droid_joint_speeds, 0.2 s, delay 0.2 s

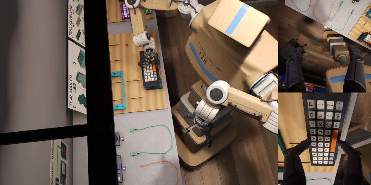R joints 67 61 -108 125 -64 -30 -3, 211 -342 74, -2 0 -100, -88 47 2, 66, tips 0 -44 146, 0 39 146. L joints 142 22 -112 99 -84 47 -110, 353 207 472, 0 0 -100, 0 -100 0, 126, tips 0 75 146, 0 -74 147. Torso joints 623. Base. Camera 721 395 1633, -21 -37 -91, -83 56 -3

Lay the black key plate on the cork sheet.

[-0.04, -0.01, -0.02, 0.07, 0.00, -0.08, 0.07, 0.59, 0.000, 0.000, 0.000, 0.000, 0.000, 0.000, 0.00, 0.00, 0.00, 0.00, 0.00, 0.00, 0.00, 0.00, 0.000, 0.000, 0.000, 0.000, 0.000, 0.000, 0.000, 0.000, 0.000, 0.00]
